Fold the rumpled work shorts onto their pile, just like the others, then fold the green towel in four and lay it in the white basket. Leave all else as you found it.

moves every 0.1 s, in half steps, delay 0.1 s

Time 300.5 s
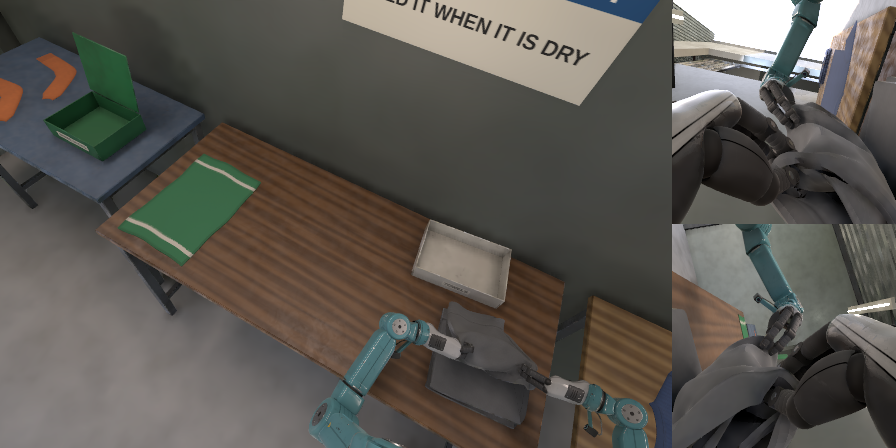C554 R653753311461565565413450498000t517544622i521559625m505554624e683742214 L610755327572565524435550558000t512456622i522443625m503441624e519745276

R491524475 L491522475499500502500
R492524479499500497500 L492522479499500502500
R493524480499500497500 L492524479499500502500
R492524479498502499500 L492524479499498502500
R492524477498502499500 L492522477498498504500
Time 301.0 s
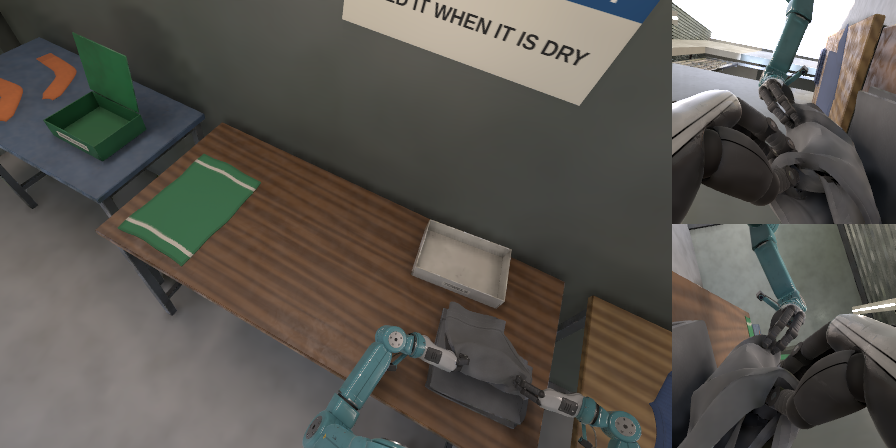C554 R651759306462566565413451499000t517544622i521559625m505554624e682743208 L608760322571566525434549557000t512456622i522443625m503441624e517746271

R492524479498502499500 L492522477
R492524479496502498500 L492524479501498503500
R492524479 L492524479501498503500
R492526479499500497500 L493524480
R493526480499502497500 L493524480498500504500
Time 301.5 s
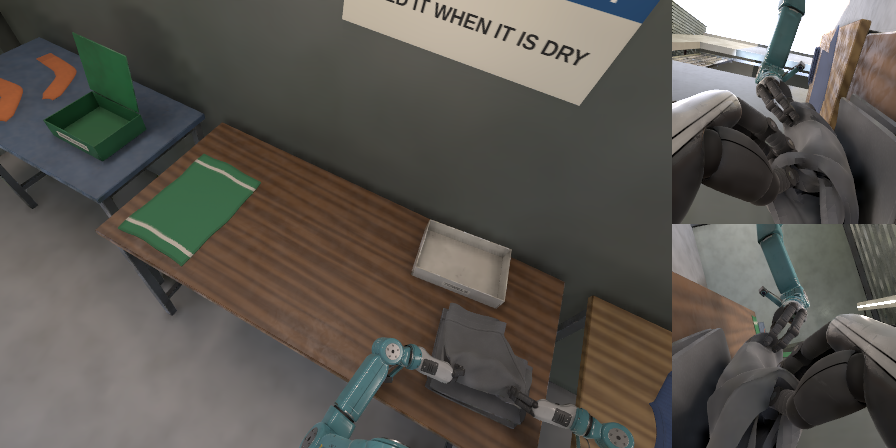C554 R649765300464568564412452501000t517544622i521559625m505554624e679744202 L605766316569568526432547556000t512456622i522443625m503441624e514747264

R493528482496502498500 L493524480498498504500
R493526482496502498500 L493524480498498504500
R491526481496502498500 L493526480498498504500
R493526482 L494524482
R497516488 L496514490
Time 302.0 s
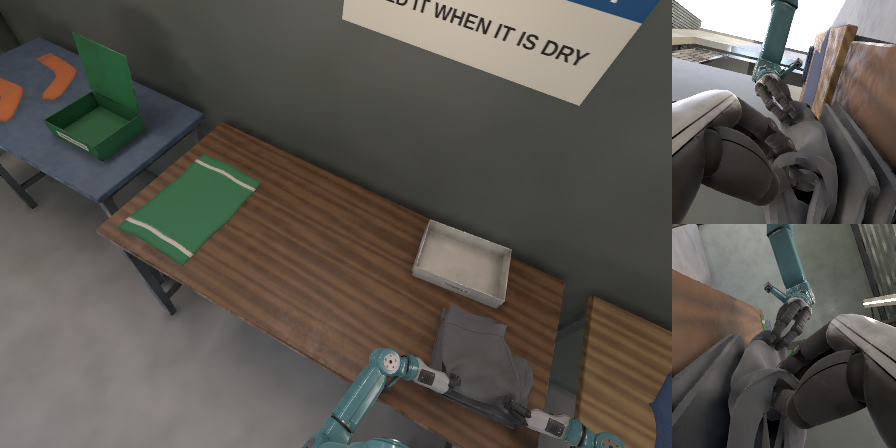C554 R647773295466570563411454504000t517544622i521559625m505554624e677744197 L604773311567570526430546555000t512456622i522443625m503441624e512747259

R498506495
hold
hold
hold
R498504495498500499500 L498504495
R498508488 L494508489499500502500
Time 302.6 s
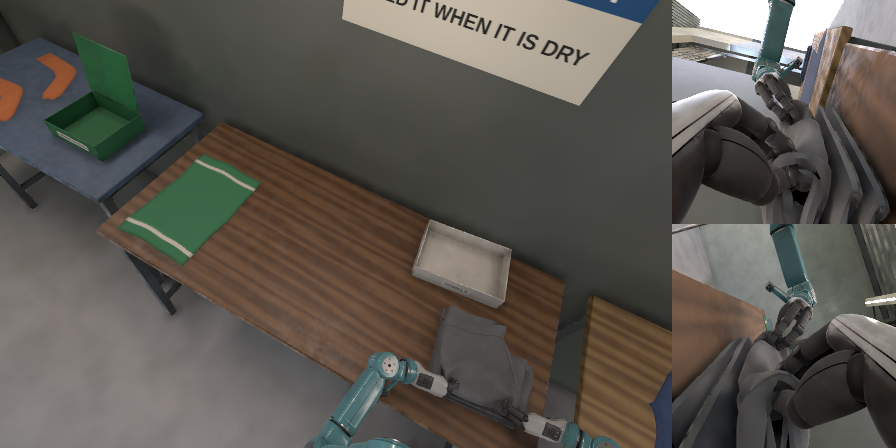C554 R646775293466570563411454504000t517544622i521558625m505554624e676744196 L603775310566570526430546554000t512456622i522443625m503441624e512747258

R496510485 L494510484
R496510485 L494510484
R495510487497500501500 L495512487497500501500
R497508488 L494510489
R497506492 L497506492
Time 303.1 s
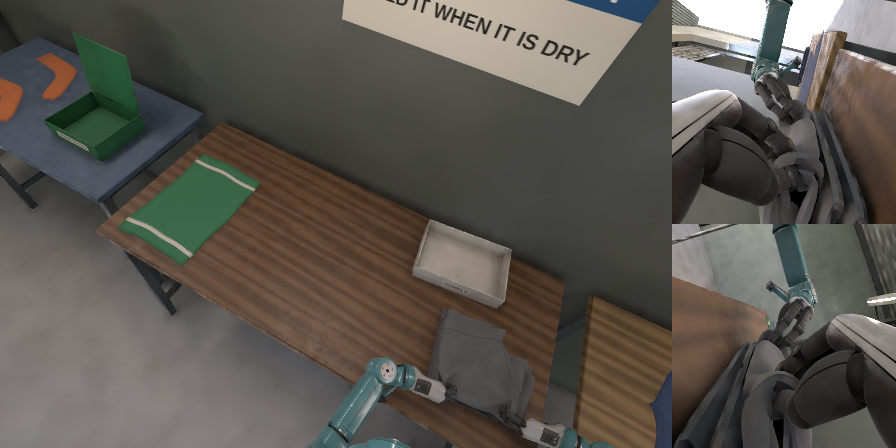C554 R645777290466571562411454505000t517544622i521558625m505554624e675744193 L602778306566571525429546554000t512456622i522443625m503441624e511747255

R500502496
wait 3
R500500500t503530483
Rt502522489i499479491m500493496 Lt506477489i498518492m502510496
Rt499505498i500491497m499500499 Lt504495498i498506498m501504499
Rt498491502i499501500m499505501 L498500499t503509502i498497500m501499501
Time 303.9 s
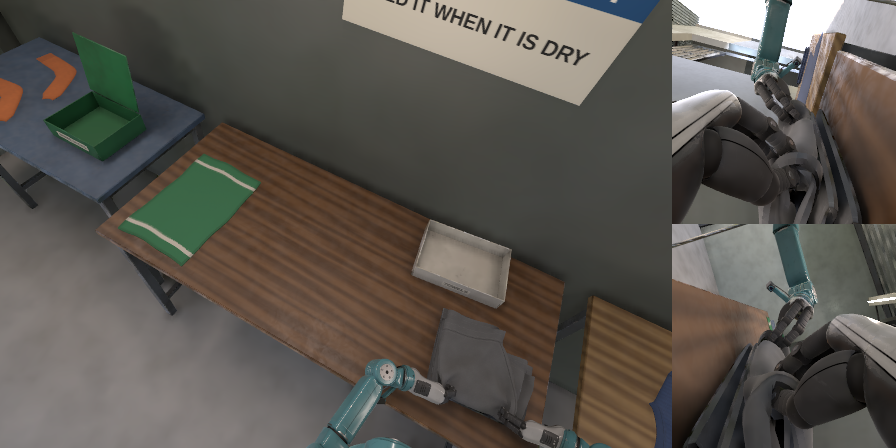C554 R645778289466571561411454505000t518544622i523558625m505555624e675744193 L602778305566571525429546554000t512456622i524444625m504441625e510747255

R503498499t497490502 L497498501t503510502
Rt497485502i498506500m500508501 L496498500t504513502i498492501m500495501
R505496498t498492501i499503500m500503501 L495498502i499496501m500497500
R508496497t500492500i500507500m500507500 L492498503t501509500i500493500m500494499
R510498496t500499500i501502500m500502500 L490498504t500501500i501499500m500499500
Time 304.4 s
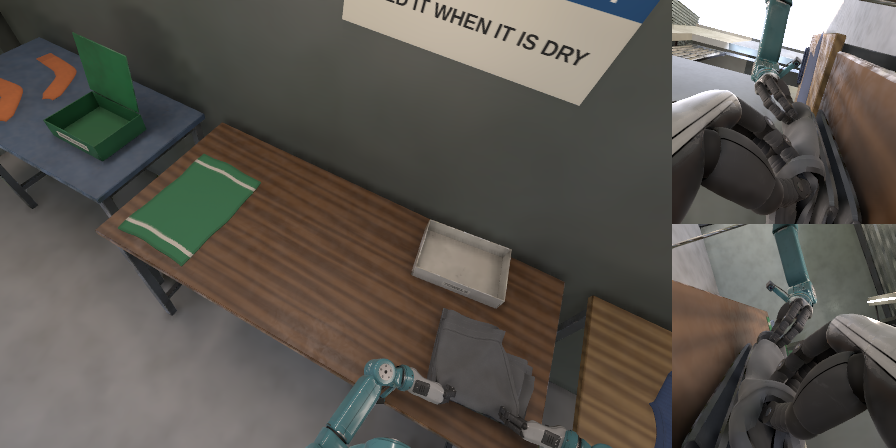C554 R646777289466571562411454505017t515530624i520562625m504562625e675743192 L601778306565571525429546554018t516470625i520437626m504438626e510746255

R514498493t501495500i501506500m500506500 L485498504t499504500i501495500m500494500
R518498488t500499500i500502500m500502500 L479496504t499501500i500498500m500497500
R524496484t500494500i500506500m500506500 L472496505t499505500i500494500m500494500
R527496483t500498500i500502500m500502500 L467496506t500501500i500499500m500499500
R529492482t500494500i500506500m500506500 L465492507t500505500i500494500m500495500
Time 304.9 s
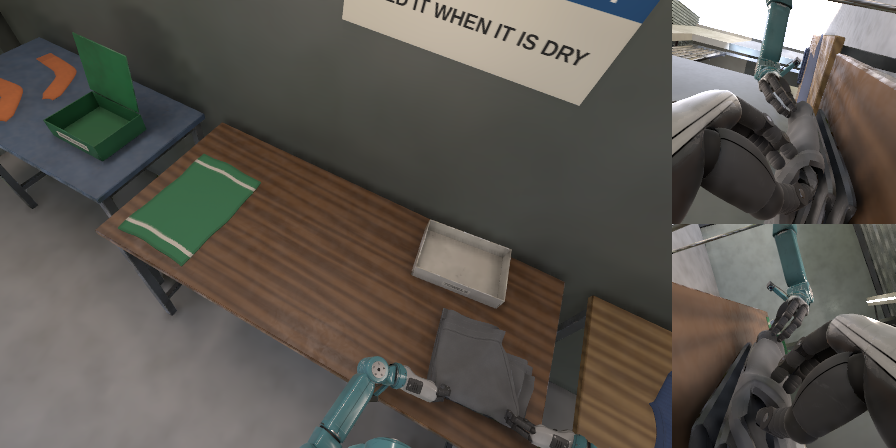C554 R651777286466571562411454505029t515525624i521569625m504569625e677742190 L595777307565571525429546554029t515475624i521431626m504431625e507745254

R534488482t500498500i500502500m500502500 L463488506t500502500i500498500m500498500
R535482480t500495500i500505500m500505500 L462482508t500506500i500494500m500494500
R535476480t500498500i500501500m500502500 L462476508t500502500i500499500m500499500
R533468479t500495500i500505500m500505500 L463468506t500506500i500495500m500495500
R529464482498502499500t500498500i500502500m500502500 L465464507t500502500i500499500m500499500
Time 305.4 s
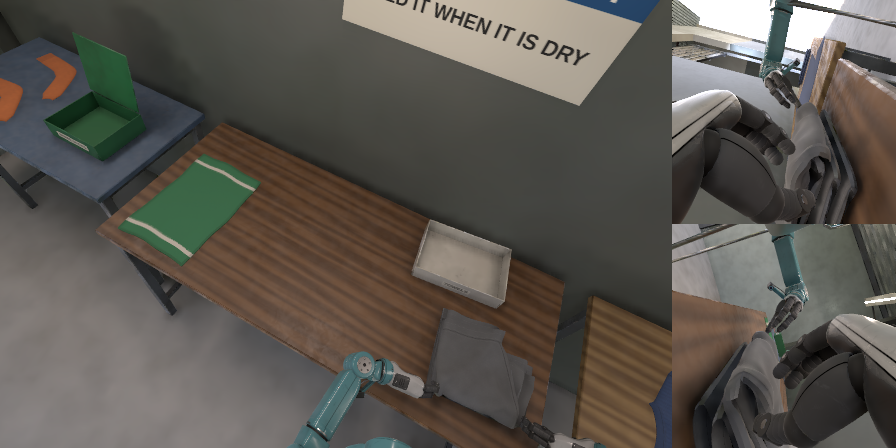C554 R660772281466571562411454505038t515520624i521574625m504574625e681739186 L585772308565571525429546554038t515480624i521426626m504426625e500742254

R523464492490508498500t500494500i500505500m500505500 L477466514494494508500t500506500i500495500m500494500
R517470501480516496500 L491472520490490518500m500496500
R515474506474520495500 L497474527488488523500
R514474508475520493500 L495476526487488525500
R513474510475520493500 L496476524488488523500e499492539
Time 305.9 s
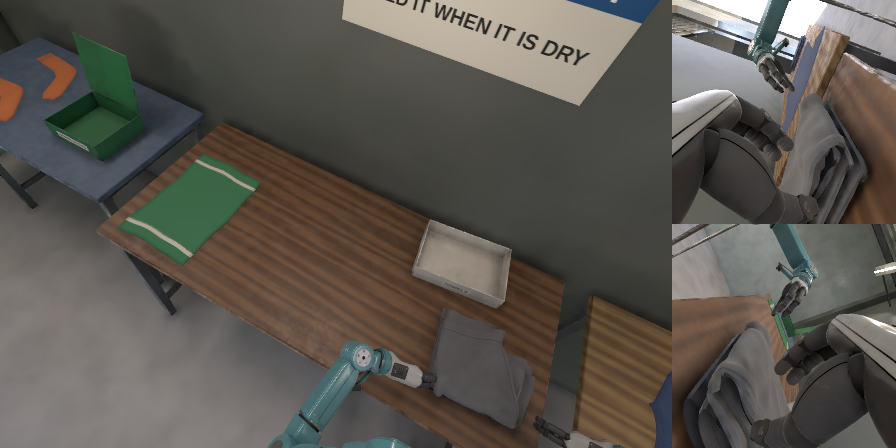C554 R666764280477582552412460524050t515514624i521579625m504579625e689733183 L580764314552582524419538544050t515486624i521421626m504421625e493738261

R511474509475520493500 L496476524488488523500
R514474508474520495500 L498476525488488523500
R514476508472520495500 L498478525488488523500
R513476510472520495500 L498476525486488522500
R511476509473520493500 L498476525486488522500
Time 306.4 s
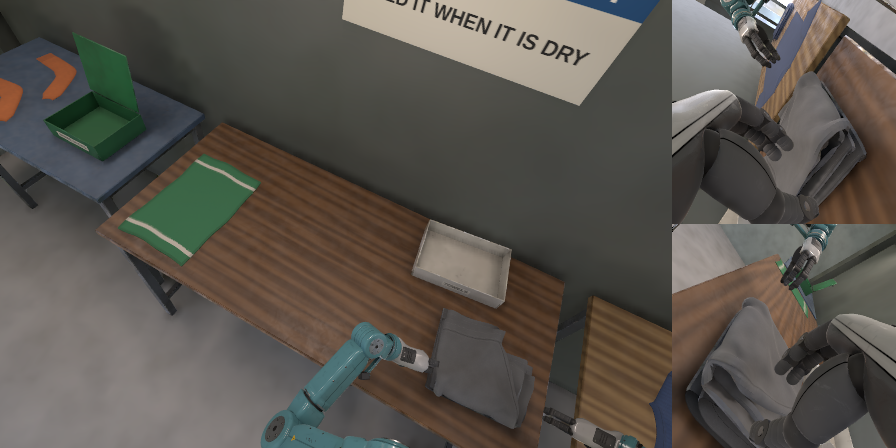C554 R669758281489593536415473546050t515514624i521579625m504580625e695729185 L579759319533592519409526533050t515486624i521421626m504421625e494736270

R512476507475520493500 L497476527488488523500
R514476508474520495500 L495478526487488525500
R514476508474520495500 L495478526487488525500
R513476510475520493500 L499478523489488521500
R508486506484514496500 L500486515492492514500
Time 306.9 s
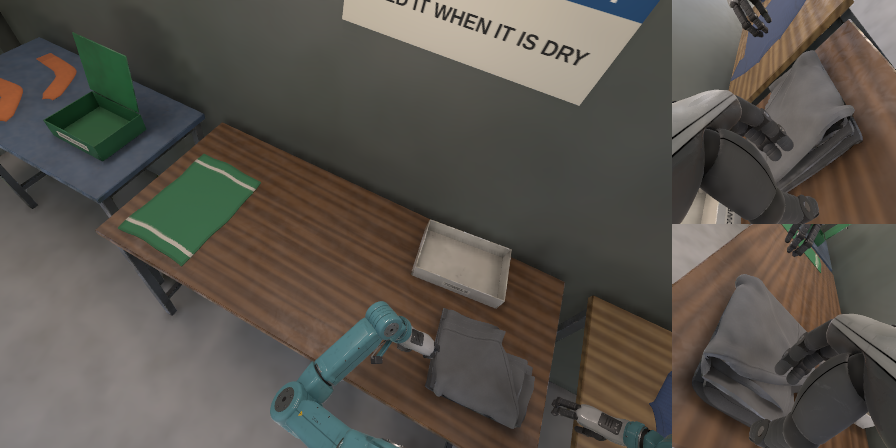C554 R673752283499599513424491565050t515514624i521579625m504580625e703724194 L577753326511599510402508520050t515486624i521421626m504421625e498732284

R504494502
hold
hold
hold
R479512508497492501500t500506500i500495500m500495500 L527512488498502499500t500494500i500505500m500505500
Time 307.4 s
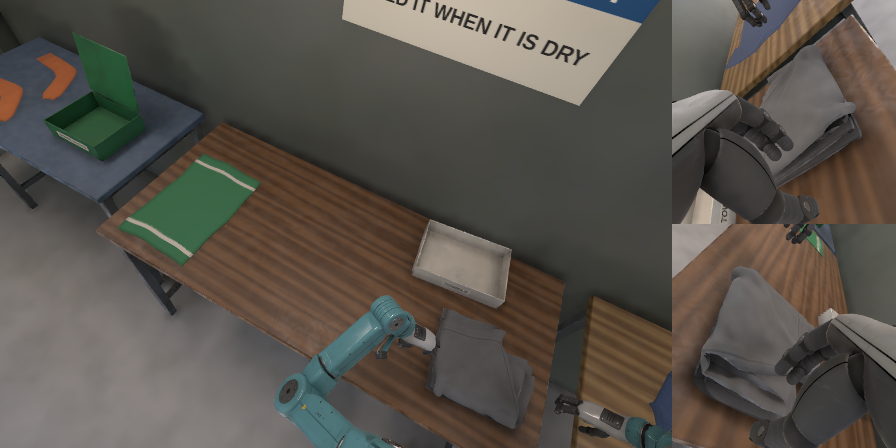C554 R674751283501600509427495568050t515514624i521579625m504580625e705723197 L577752327506600508402505517050t515486624i521421626m504421625e500731289

R458524517495486502500 L553522473496504500500
R448530519495484502500t500506500i500495500m500495500 L567528465495504502500t500494500i500506500m500505500
R448532519495486502500t500501500i500499500m500499500 L566528467495504502500m500501500
R448530519497486503500t501510498i500493499m500496499 L567528465495504502500t501485497i500510498m500505499
R448530519497484503500t500501500i500498500m500498500 L567526465495504502500t500498500i500503500m500501500
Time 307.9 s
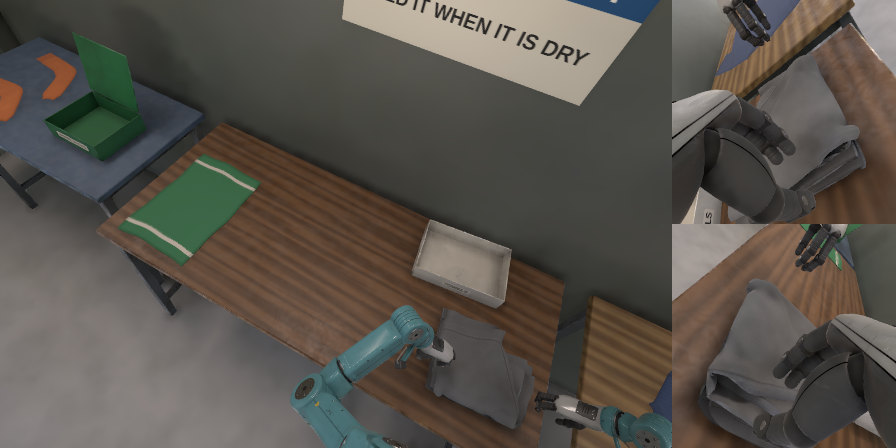C554 R663757287499600505420496560039t515520624i521574625m504574625e702728205 L591758320505600503402504520038t515479624i521428626m504426625e509735289

R449530517497484501500t501508499i500494499m500497499 L567526465495504502500t501488497i500508498m500506499e559522495
R451532518497486501500t500497501i500502500m500499500 L563528468495504502500t500506501i500496501m500500501
R464540513497490501500 L544538478
R479548508 L523548488
R486552507 L512554492m500499500
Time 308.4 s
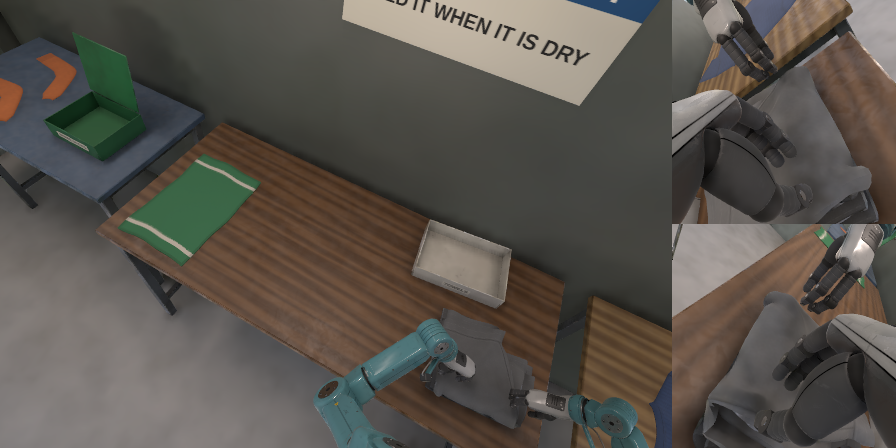C554 R651768291497600502413497550034t515522624i521572625m504571625e695735215 L606768312503600499403503523033t515477624i521429626m504428626e522741287

R489552506 L512552492i500499500
R492544503e481516494 L509544495
R497534501e483512493 L503534499
R500528500 L498530499
R500526500 L498528499
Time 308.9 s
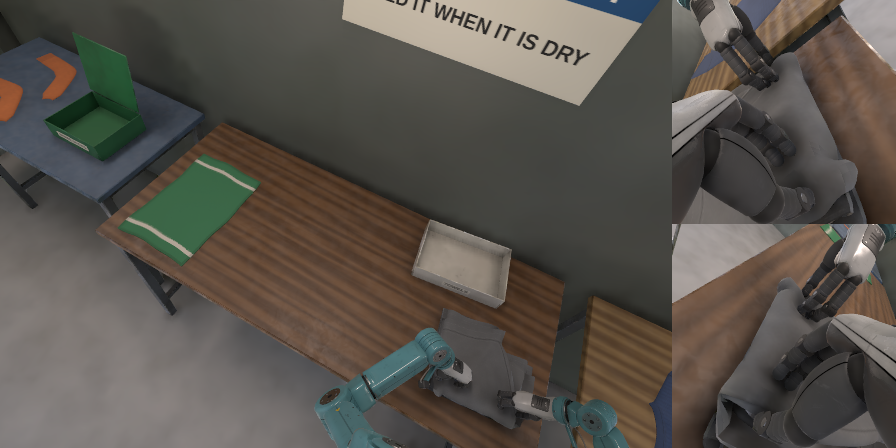C554 R649778292497600502413497550035t515522624i521572625m504571625e691738214 L607778311503600499403503523035t515478624i521428626m504428626e523742285

R500518500 L500518500
R502508501 L500510500
Rm500501501
Ri500499501
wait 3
R502478501 L497482501
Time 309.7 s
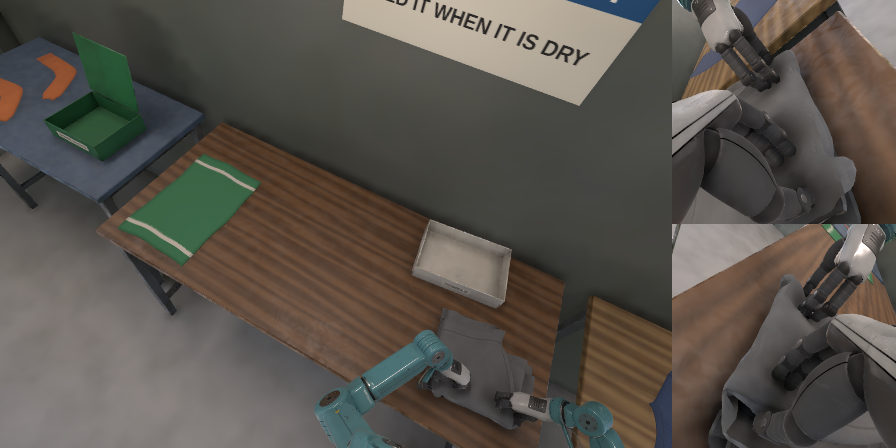C554 R649781292497600502413496550035t515521624i521572626m504571625e690738213 L607780311504600500403504523035t515478624i521429625m504429625e523743284

R502454501 L497458501
R502440501i500500499 L499442502t500500501
R501442498500502500500t500498500i500502500m500502500 L497440503500498500500t500503500i500497500m500497500
R506446501500514500500t500493500i500508500m500507500 L483450514500494500500t500507500i500492500m500492500
R516452503502524501500i500508500 L467460525501488498500m500493500
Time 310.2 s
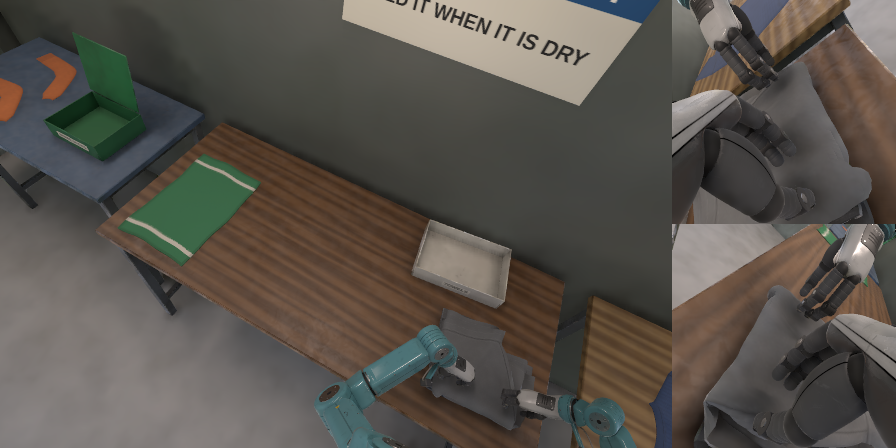C554 R650770292497600502414497551035t515521624i521572625m504572626e693736215 L607770311504600500403503523036t515479625i521428625m504428625e522741287

R521456502503530499500 L455466533503486499500e469492502
R522458500503532499500 L454466532503486499500
R522458500503532499500 L455466533503486499500
R522458500503532499500 L455466535503486499500
R521456502503532499500 L455466535503486499500
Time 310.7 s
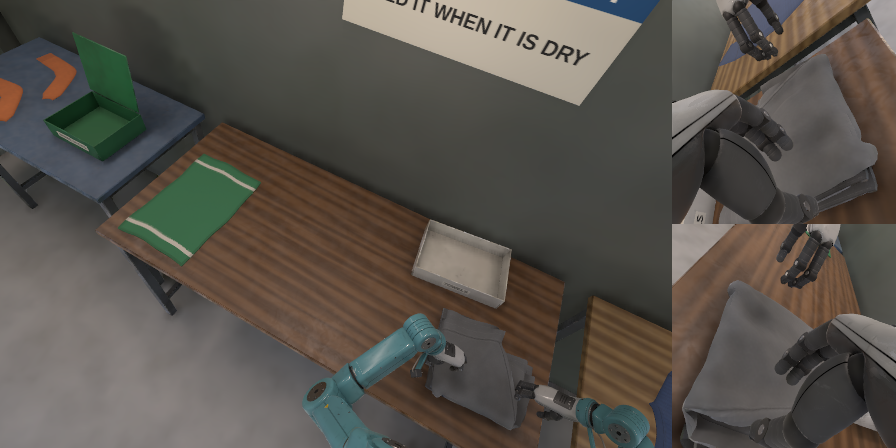C554 R655758293499600505430496571049t515515624i521579625m504579626e695734211 L596760319505600502401504511049t515485624i521421625m504421626e515738288

R521456502503532499500 L455466533503486499500
R522458500502530496500e497502503 L455468533503486499500
R519460502502528496500e497504507 L458470532503486499500
R511474500503518499500 L474480521
hold
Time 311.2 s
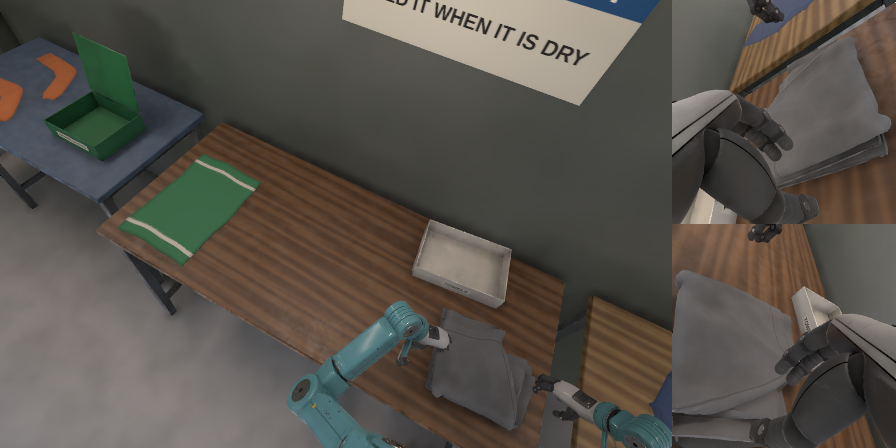C554 R660747293502600507452495588049t515515624i521579625m504579626e695734211 L585752328506600505400506498050t515485624i521421625m504421626e506734289

R502500501500502500500
hold
hold
B500501500
B500504500
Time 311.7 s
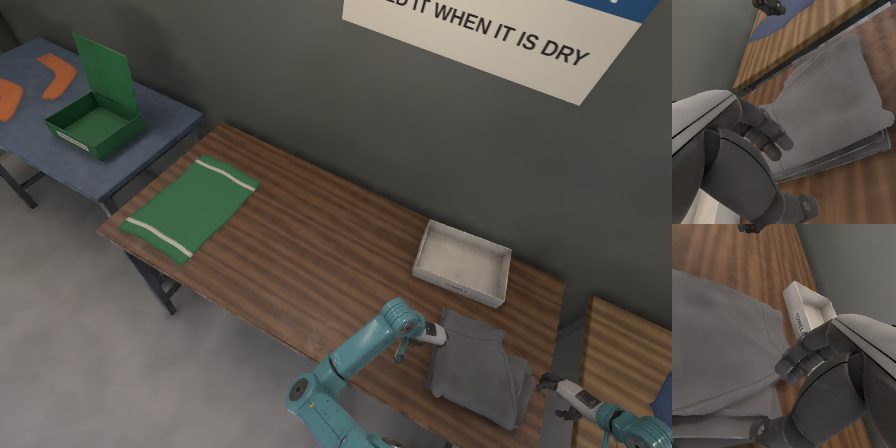C554 R661746293502600507455494589049t515515624i521579625m504579626e695734211 L584751329505600505400506497050t515485624i521421625m504421626e506734290

B501508499
B501513499
B501517499
B501521499
L498500499 B502524498
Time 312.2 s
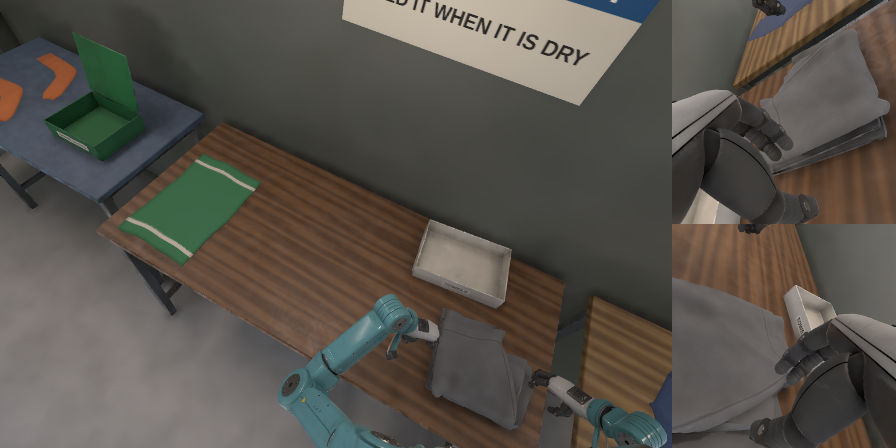C554 R655746296502600507455494589049t515515624i521579625m504579626e690734213 L578751331505600505400505498050t515485624i521421625m504421626e501734292

B502528498
B503532498
B503537498
B503540497
B503543497
